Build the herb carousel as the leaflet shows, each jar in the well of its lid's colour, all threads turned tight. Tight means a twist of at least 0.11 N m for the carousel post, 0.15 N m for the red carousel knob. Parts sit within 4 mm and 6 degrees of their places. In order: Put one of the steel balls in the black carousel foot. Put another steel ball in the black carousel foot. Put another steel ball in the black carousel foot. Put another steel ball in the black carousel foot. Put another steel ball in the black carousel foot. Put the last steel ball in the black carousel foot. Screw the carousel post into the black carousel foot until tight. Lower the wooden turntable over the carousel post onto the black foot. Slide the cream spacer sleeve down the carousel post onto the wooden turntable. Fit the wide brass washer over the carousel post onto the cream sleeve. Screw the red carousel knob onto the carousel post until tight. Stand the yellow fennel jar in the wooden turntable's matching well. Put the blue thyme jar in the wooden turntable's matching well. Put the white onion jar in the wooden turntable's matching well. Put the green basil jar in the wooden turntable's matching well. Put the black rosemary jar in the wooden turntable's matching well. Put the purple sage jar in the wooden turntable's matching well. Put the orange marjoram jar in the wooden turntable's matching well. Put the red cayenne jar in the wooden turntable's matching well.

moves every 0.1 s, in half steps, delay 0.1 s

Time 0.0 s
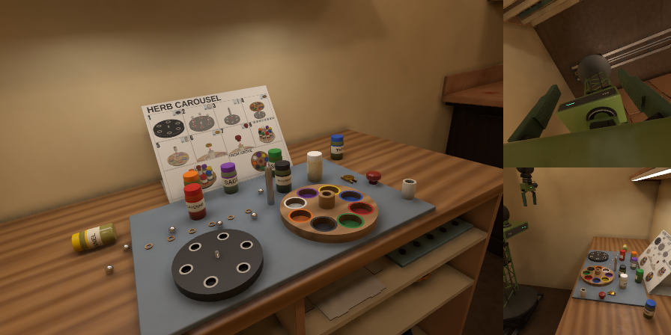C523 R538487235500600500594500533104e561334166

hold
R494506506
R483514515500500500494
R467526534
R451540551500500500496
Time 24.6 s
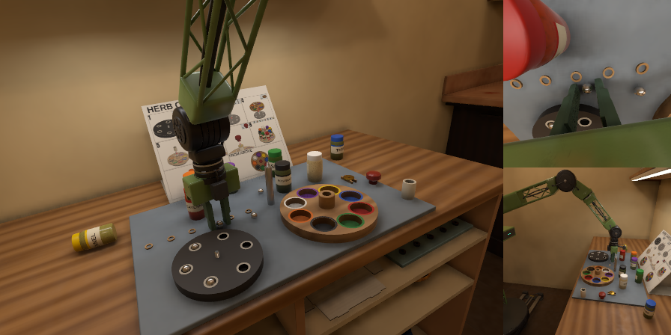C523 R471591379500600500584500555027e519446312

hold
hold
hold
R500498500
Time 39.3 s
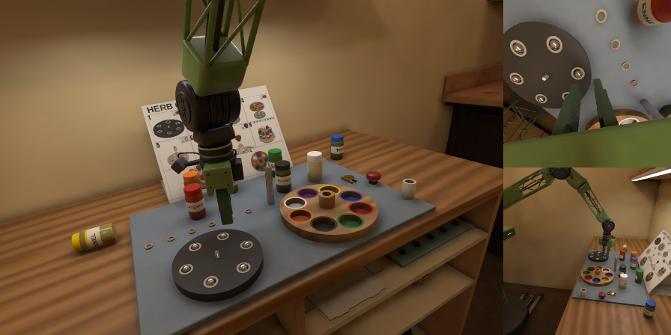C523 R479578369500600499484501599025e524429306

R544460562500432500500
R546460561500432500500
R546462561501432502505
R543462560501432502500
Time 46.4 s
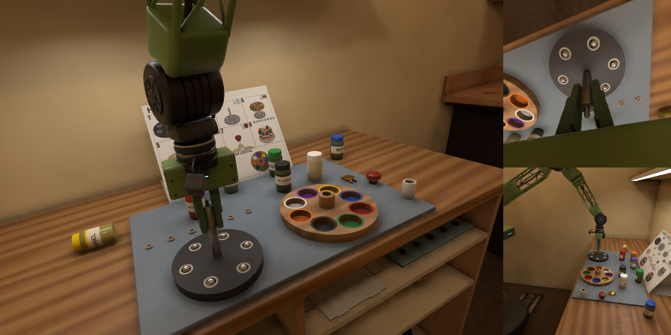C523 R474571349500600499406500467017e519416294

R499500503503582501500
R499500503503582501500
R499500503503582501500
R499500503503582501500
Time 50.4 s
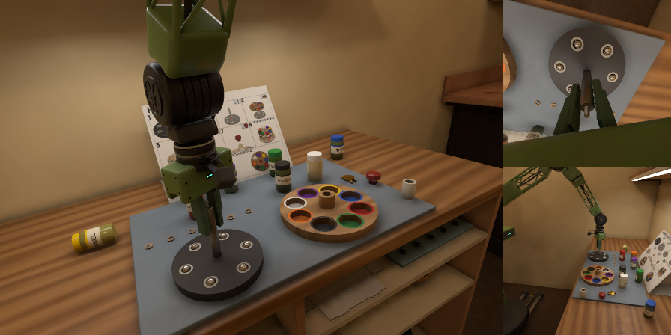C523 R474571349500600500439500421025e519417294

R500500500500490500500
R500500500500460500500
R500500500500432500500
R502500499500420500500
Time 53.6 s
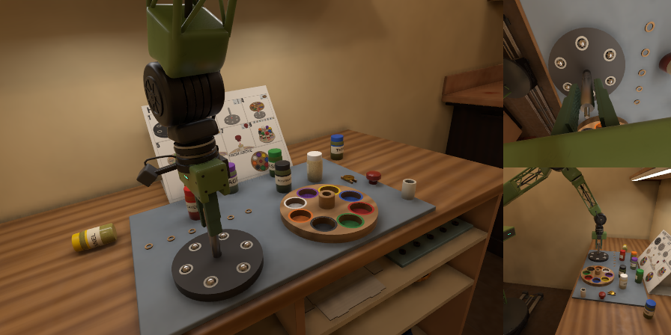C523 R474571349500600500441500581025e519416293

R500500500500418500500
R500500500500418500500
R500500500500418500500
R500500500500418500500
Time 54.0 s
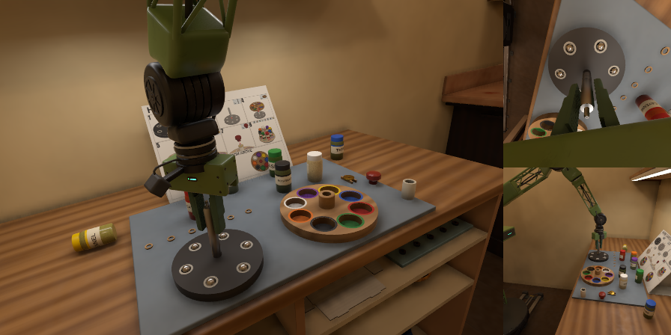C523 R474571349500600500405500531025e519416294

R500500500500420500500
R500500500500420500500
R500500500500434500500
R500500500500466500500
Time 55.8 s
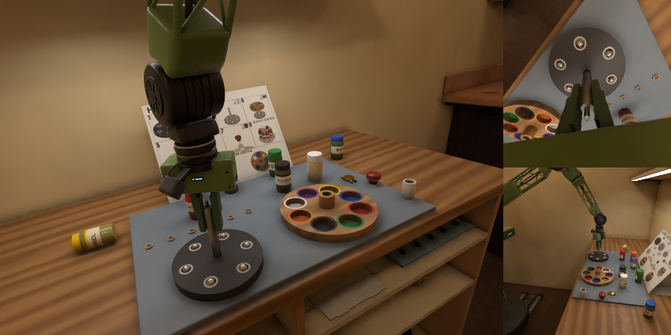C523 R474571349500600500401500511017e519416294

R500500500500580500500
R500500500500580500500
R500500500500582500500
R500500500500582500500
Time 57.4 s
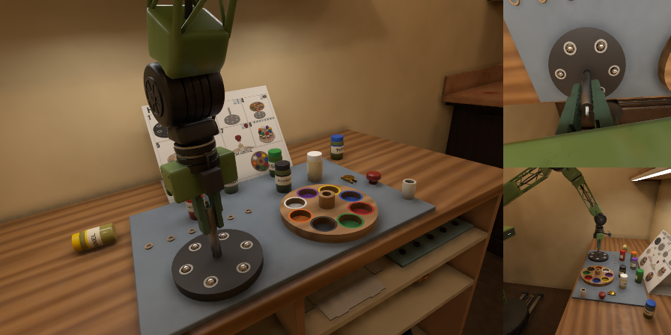C523 R474571349500600500584500554017e519417294

R500500500500582500500
R500500500500582500500
R500500500500582500500
R500500500500582500500
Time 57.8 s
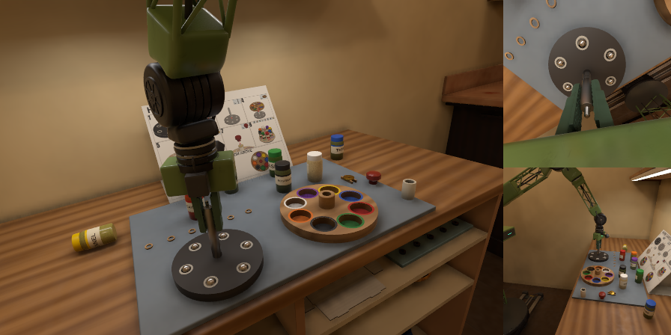C523 R474571349500600500600500496017e519416294

R500500500500582500500
R500500500500582500500
R500500500500582500500
R500500500500582500500
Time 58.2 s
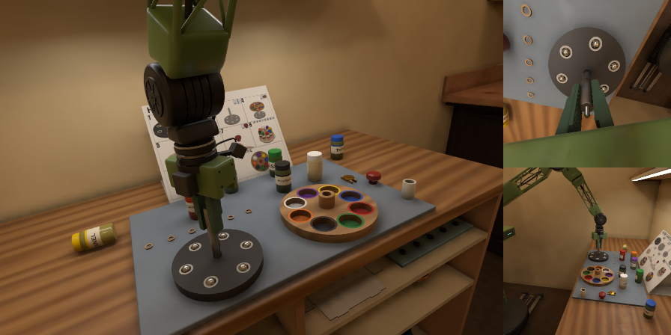C523 R474571349500600500579500439017e519417294

R500500500500582500500
R500500500500580500500
R500500500500580500500
R500500500500582500500
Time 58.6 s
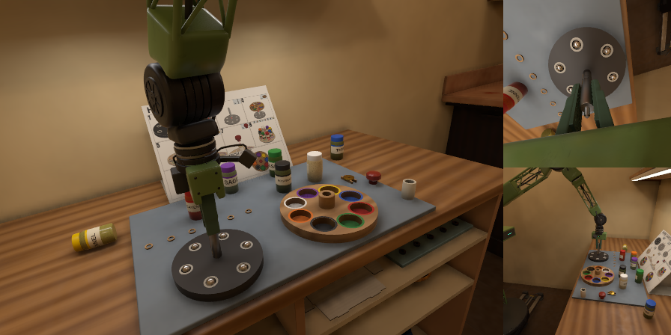C523 R474571349500600500522500403017e519417294

R500500500500582500500
R500500500500582500500
R500502500500582500500
R500502500500572500500
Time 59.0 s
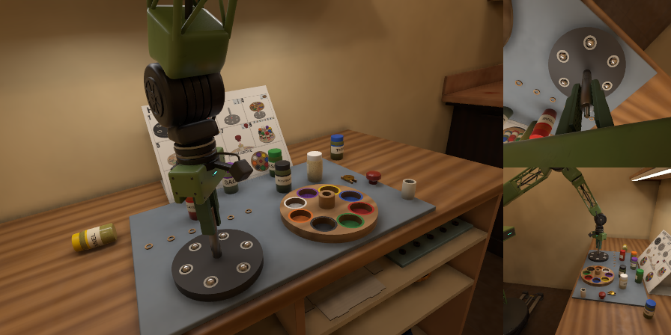C523 R474571349500600500469500405017e519417294

R500500500500540500500
R500500500500512500510
R500500500500502500508
hold
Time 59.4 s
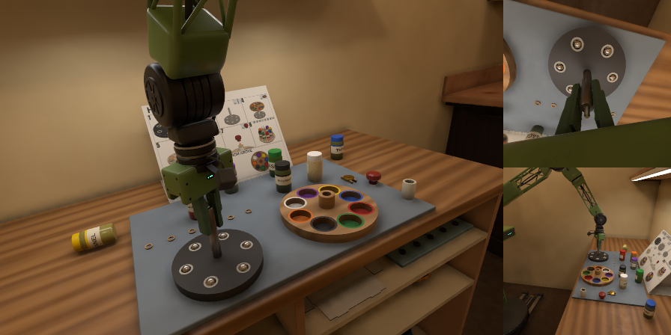C523 R474571349500600500439500420021e519417294

hold
R500500500500490500500
R500500500500458500500
R500500500500430500500
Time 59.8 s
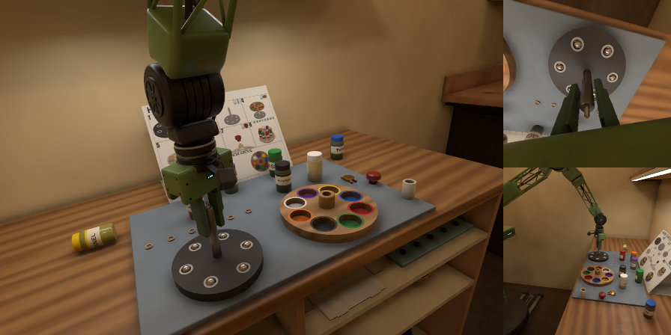C523 R474571349500600500441500419025e519417294

R500500500500420500500
R500500500498418501500
R500500500498418501500
R500500500500418500500
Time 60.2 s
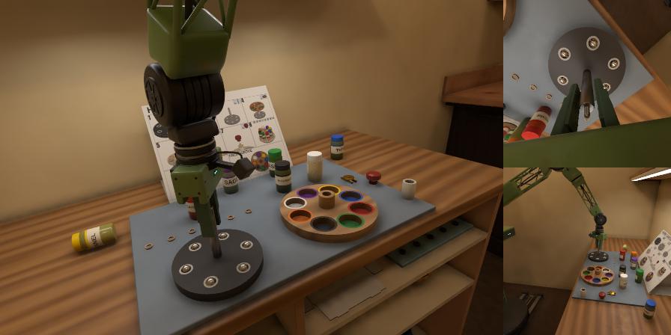C523 R474571349500600500494500400025e519417294

R500500500500418500500
R500500500500420500500
R501502502500420500500
R500500500500418500500
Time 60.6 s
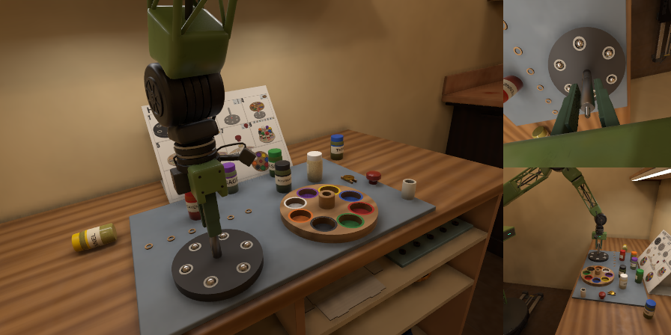C523 R474571349500600499552499415025e519417294

R500500500500418500500
R500500500500418500500
R500500500500418500500
R500500500500418500500
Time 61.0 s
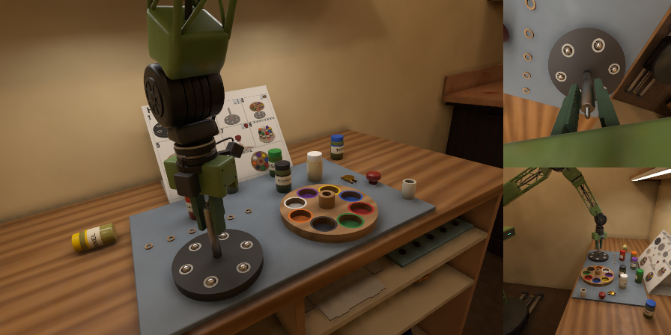C523 R474571349501600500592499461025e519417294

R500500500500418500500
R500500500500420500500
R500500500500420500500
R500500500500418500500
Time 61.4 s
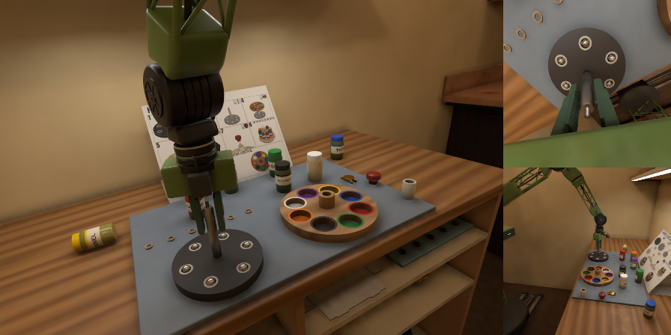C523 R474571349501600500598499521025e519417294

R500500500500418500500
R500500500500418500500
R500500500500418500500
R500500500500418500500
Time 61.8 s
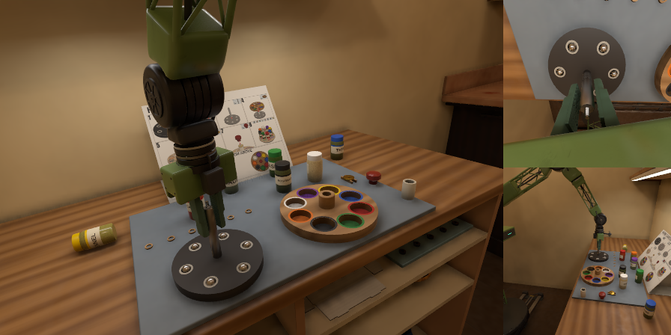C523 R474571349500600500568499573025e519417294

R500500500500418500500
R500500500500420500500
R500500500500420500500
R500500500500418500500
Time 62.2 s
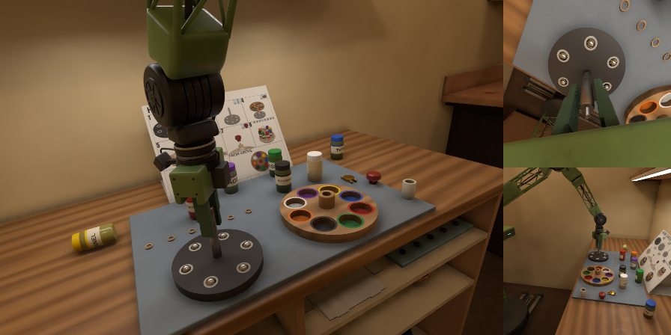C523 R474571349500600500513499599025e519417294

R500500500500418500500
R500500500500418500500
R500500500500418500500
R500500500500418500500
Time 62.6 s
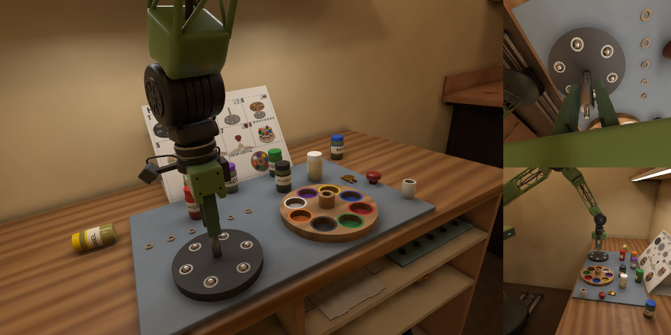C523 R474571349500600500454500589025e519417294

R500500500500420500500
R500500500500420500500
R500500500500418500500
R500500500500418500500
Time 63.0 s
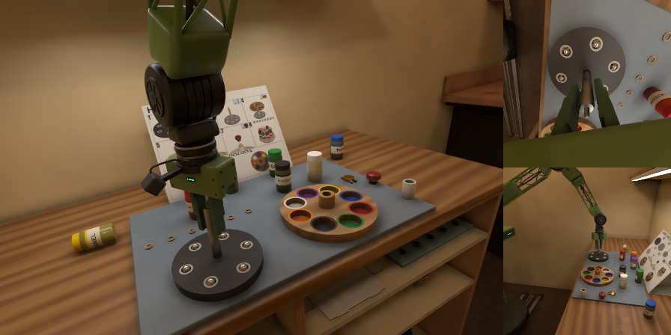C523 R474571349500600500411500546025e519417294

R500500500500418500500
R500500500500418500500
R500500500500418500500
R500500500500434500500
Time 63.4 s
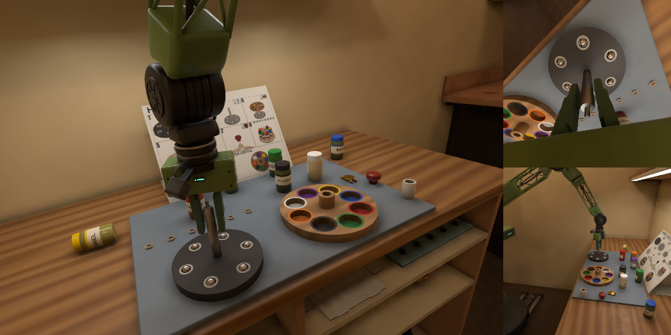C523 R474571349500600500401500486025e519417294

R500500500500466500500
R500500500500492500475
R500500500500500500500
hold
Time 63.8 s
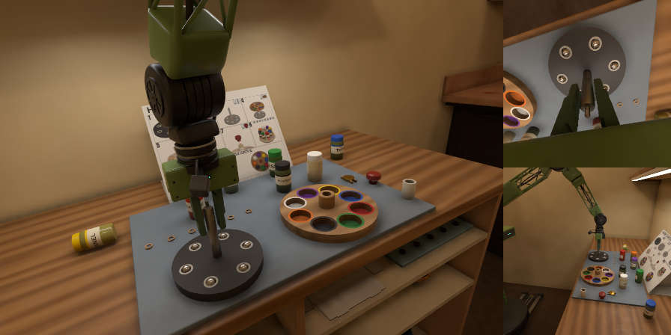C523 R474571349500600500410500457018e519417294

R500500500
hold
hold
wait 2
R500500500500534500500
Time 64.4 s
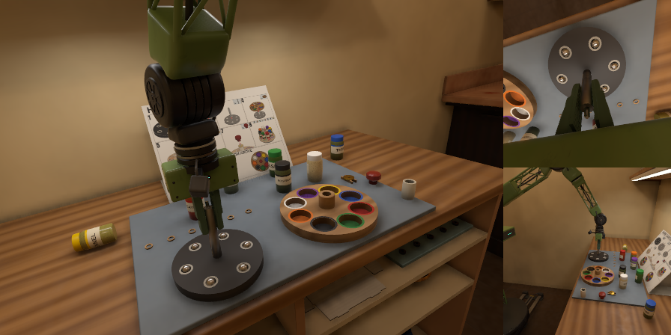C523 R474571349500600500410500457017e519417294

R500500500500568500500
R500500500500580500500
R500500500500582500500
R500500500500582500500
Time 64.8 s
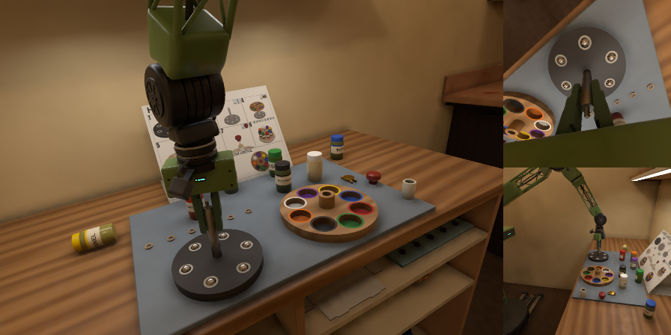C523 R474571349500600500400500495017e519417294

R500500500500582500500
R500500500500582500500
R500500500500582500500
R500500500500582500500
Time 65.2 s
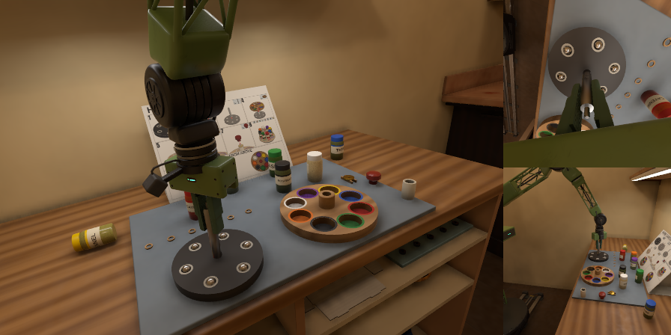C523 R474571349500600500420500560017e519417294

R500500500500582500500
R500500500500582500500
R500500500500582500500
R500500500500580500500
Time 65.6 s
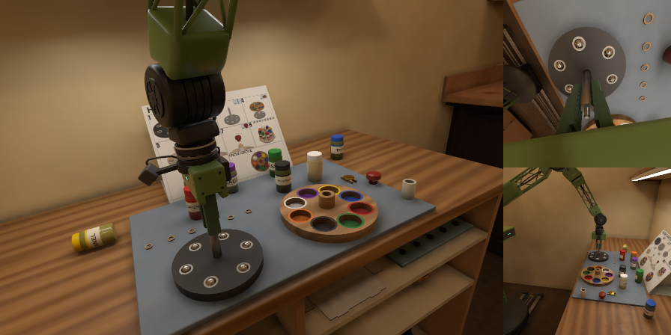C523 R474571349500600500463500593017e519417294

R500500500500580500500
R500500500500582500500
R500500500500582500500
R500500500500582500500
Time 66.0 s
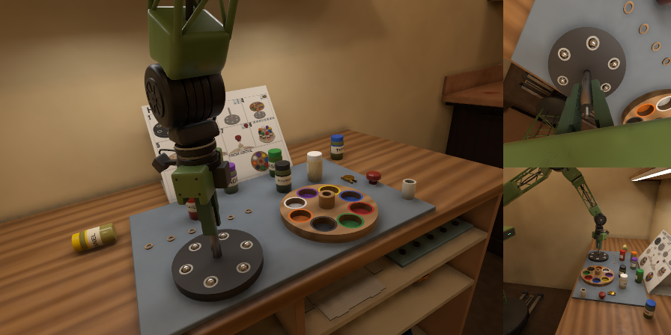C523 R474571349500600500523500597017e519417294

R500500500500582500500
R500500500500582500500
R500500500500582500500
R500500500499582498500
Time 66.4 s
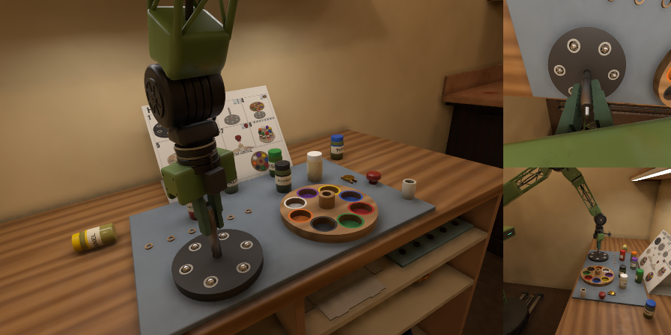C523 R474571349500600500575500566017e519417294

R500500500499582498500
R500500500500582500500
R500500500500582500500
R500500500500580500500
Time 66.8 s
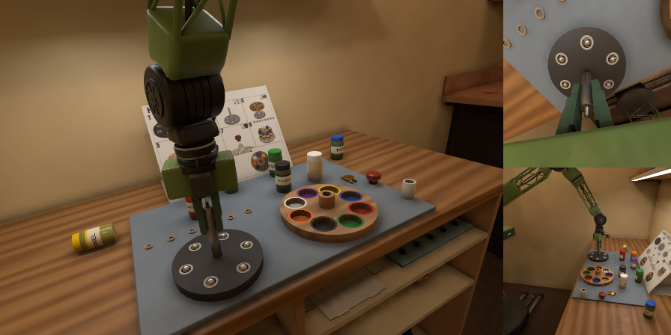C523 R474572349500600500599500511017e519417294

R500500500500580500500
R500500500500582500500
R500500500500582500500
R500500500500582500500
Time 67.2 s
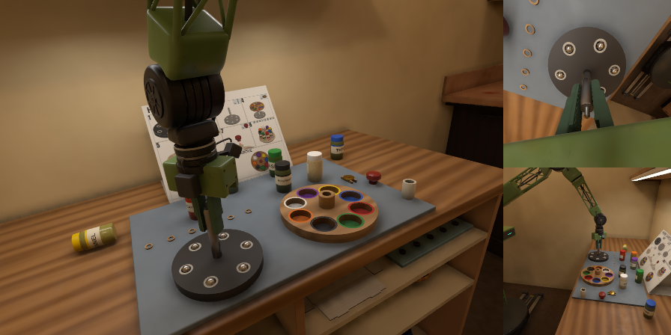C523 R474572349500600500588500452017e519417294

R500500500498582501500
R500500500498582501500
R500500500500582500500
R500500500500582500500
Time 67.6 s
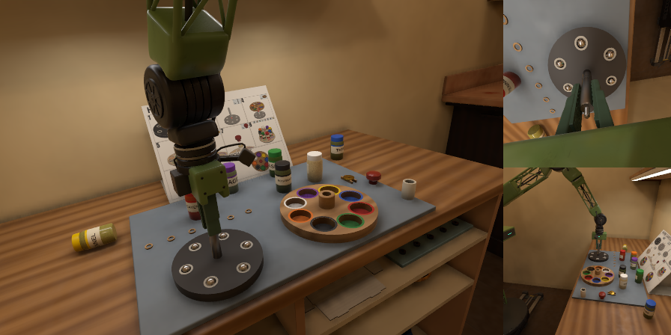C523 R474572349500600500544500410017e519417294

R500500500498582501500
R500500500500582500500
R500500500500582500500
R500500500498582501500
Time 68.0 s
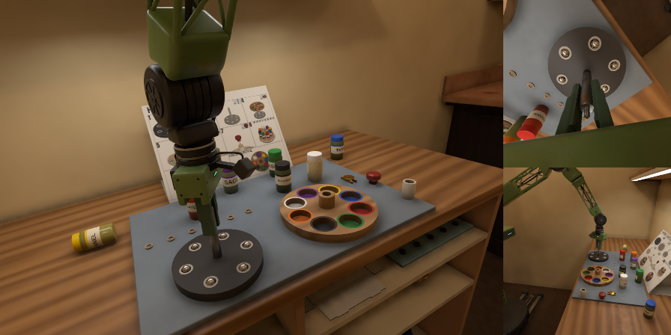C523 R474572349500600500483500401017e519417294

R500500500500570500500
R500500500500540500500
R500500500500514500510
R500500500500502500508
